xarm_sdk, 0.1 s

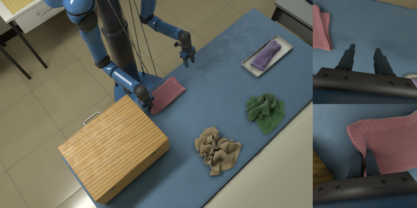R 387 -133 836, 5 14 -99, -1 99 14, 13. L 354 251 917, 26 0 -97, -1 100 0, 46. Base. Camera 1066 -493 2425, -37 23 -90, 63 77 -7
right.set_servo_cartesian([387.4, -132.8, 836.5, 171.8, 2.8, -179.8])
right.set_gripper_position(114)
left.set_servo_cartesian([353.6, 250.9, 916.7, 179.9, 14.9, -179.3])
left.set_gripper_position(415)
base.move(0.0, 0.0, 0.0)

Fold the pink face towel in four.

right.set_servo_cartesian([387.4, -130.5, 834.2, 171.8, 2.8, -179.8])
right.set_gripper_position(61)
left.set_servo_cartesian([353.7, 250.8, 916.5, 179.9, 14.8, -179.3])
base.move(-0.2, -0.1, 0.0)
